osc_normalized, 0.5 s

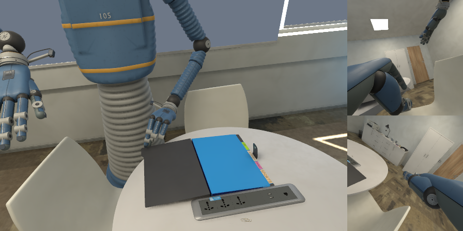R 598 -251 1013, 11 1 -99, 98 14 11, 46, tips 92 165 119, 47 229 154, 8 245 163, -31 231 155. L 453 122 757, 56 -48 -67, -74 8 -67, 20, tips 27 -43 198, 28 -107 200, 11 -70 119, -18 -64 107. Camera 1268 176 1388, -85 9 -51, 14 99 -7

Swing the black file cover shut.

[0.002, 0.000, -0.230, 0.000, 0.000, 0.000, 0.40, 0.000, 0.000, 0.000, 0.000, 0.000, 0.000, 0.000, 0.000, 0.000, 0.000, 0.000, 0.000, 0.000, 0.002, -0.001, 0.000, 0.000, 0.000, 0.74, 0.000, 0.000, 0.000, 0.000, 0.000, 0.000, 0.000, 0.000, 0.000, 0.000, 0.000, 0.000]
